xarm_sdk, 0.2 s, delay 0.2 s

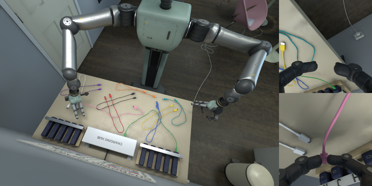R 636 -472 60, 36 -19 -91, 60 79 7, 7, tips 0 -14 129, 23 99 132, 0 10 131, -23 103 128. L 464 440 137, 20 -15 -97, 63 78 0, 25, tips 0 23 129, 23 -103 129, 0 -20 131, -23 -103 129. Base. Camera 855 43 966, -46 -8 -89, -26 96 5
right.set_servo_cartesian([636.3, -471.6, 59.5, 175.4, 23.5, 141.0])
right.set_gripper_position(45)
right.move_thumb(0.0, -14.4, 129.3)
right.move_index(23.0, 99.4, 132.1)
right.move_middle(0.0, 10.0, 130.8)
right.move_ring(-23.0, 103.5, 128.4)
left.set_servo_cartesian([464.1, 439.8, 137.4, 179.7, 14.5, 140.8])
left.set_gripper_position(169)
left.move_thumb(0.0, 22.6, 128.9)
left.move_index(23.0, -102.6, 129.2)
left.move_middle(0.0, -20.2, 130.9)
left.move_ring(-23.0, -102.6, 128.9)
base.move(0.0, 0.0, 0.0)

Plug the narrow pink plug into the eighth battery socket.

right.set_servo_cartesian([673.0, -470.7, 55.0, 175.0, 23.3, 171.4])
right.set_gripper_position(0)
right.move_thumb(0.0, 3.1, 116.5)
right.move_index(23.0, 99.4, 132.3)
right.move_middle(0.0, -16.1, 109.9)
right.move_ring(-23.0, 102.9, 129.0)
left.set_servo_cartesian([464.2, 439.5, 137.7, 179.7, 14.5, 140.8])
left.set_gripper_position(171)
left.move_thumb(0.0, 22.5, 128.9)
left.move_index(23.0, -102.8, 129.1)
left.move_middle(0.0, -20.3, 130.8)
left.move_ring(-23.0, -103.0, 128.5)
